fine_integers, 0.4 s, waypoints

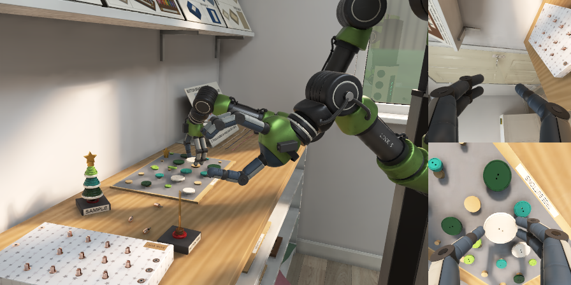R 572 -334 863, 0 0 -100, -53 84 0, 50, tips 0 -33 145, 12 34 146, -12 34 147. L 507 336 1093, 96 26 -13, -13 -3 -99, 53, tips 0 35 145, 12 -35 146, -12 -35 146. Base. Camera 512 907 1265, -1 -96 -26, -100 0 4
57162,-33385,86302,-8746,30169,-54,5025,0,-3319,14489,1152,3422,14634,-1151,3412,14668,50664,33646,109264,-14279,10945,-9583,5304,0,3543,14531,1152,-3471,14640,-1152,-3471,14640,0,0,0

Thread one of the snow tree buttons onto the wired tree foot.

58055,-22321,89148,-7862,30390,29,3554,0,-1738,14081,1151,2017,14355,-1151,1924,14375,50662,33640,109268,-14278,10949,-9589,5326,0,3575,14530,1152,-3434,14619,-1151,-3434,14619,12,-6,-1
